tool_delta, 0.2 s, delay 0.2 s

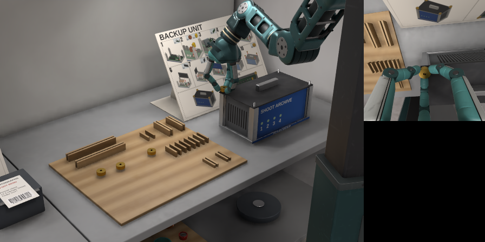R 126 674 1517, 0 100 0, 100 0 7, 20, tips 0 -18 150, 17 10 151, -15 9 151. Base. Camera 816, 0 46 89, 100 1 0

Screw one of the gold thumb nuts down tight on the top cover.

R500500499500500596488t500500500i500500500m500500501
